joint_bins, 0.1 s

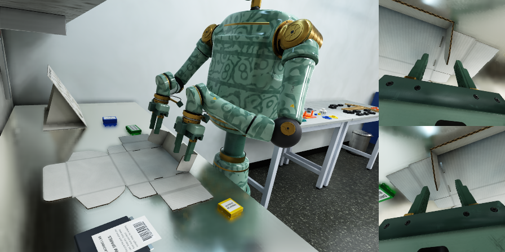R joints 25 26 -52 113 69 -122 102, 367 -124 1002, 20 1 -98, 5 100 2, 56. L joints 23 25 -50 114 68 -125 105, 360 126 999, 19 0 -98, -11 99 -2, 56. Torso joints 529. Base. Camera 721 748 1353, -49 -81 -33, -87 49 10

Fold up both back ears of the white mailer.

139 124 131 111 139 125 116 190 139 125 132 112 140 126 116 190 128 128 128 128
